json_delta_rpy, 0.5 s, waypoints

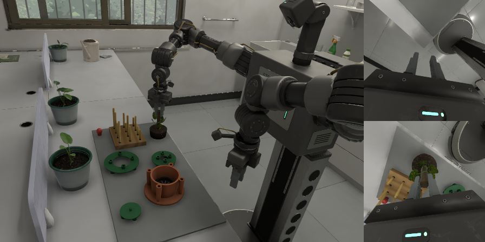R 414 -440 142, 0 0 -100, -71 71 0, 19. L 391 200 247, 0 0 -100, -87 -50 0, 30. Base. Camera 814 666 773, -38 -78 -49, -92 39 8

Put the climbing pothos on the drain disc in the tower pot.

{"right": {"position": {"x": 16.1, "y": 57.9, "z": 53.8}, "rotation": {"roll": 0.0, "pitch": -0.2, "yaw": 1.7}, "grip": 0.14}, "left": {"position": {"x": -0.1, "y": 0.0, "z": 0.0}}, "base": {"forward": 0.1, "left": 0.0, "turn_left": 0.0}}
